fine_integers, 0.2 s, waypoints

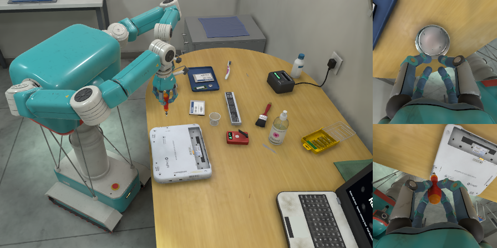R 475 15 938, 1 7 -100, 15 -99 -7, 17, tips 0 -16 122, 14 0 122, 0 15 122, -16 0 122. L 313 290 840, 0 0 -100, 57 -82 0, 22, tips 0 18 123, 18 0 123, 0 -18 123, -18 0 123. Base. Camera 921 -764 1674, -30 65 -69, 90 44 3
47520,1462,93757,-30656,-2345,-183,1716,0,-1562,12228,1448,0,12225,0,1494,12215,-1621,0,12245,31277,29018,83972,-29950,-9332,0,2183,0,1773,12342,1782,0,12287,0,-1750,12339,-1804,0,12310,0,0,0

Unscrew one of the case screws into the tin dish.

47613,1760,91691,-31289,-443,113,251,0,929,10625,-1552,300,10027,100,-1607,10015,1677,300,9749,31333,28996,84014,-29963,-9346,-17,2176,0,1716,12353,1769,0,12291,0,-1783,12352,-1795,0,12314,-1,0,-1
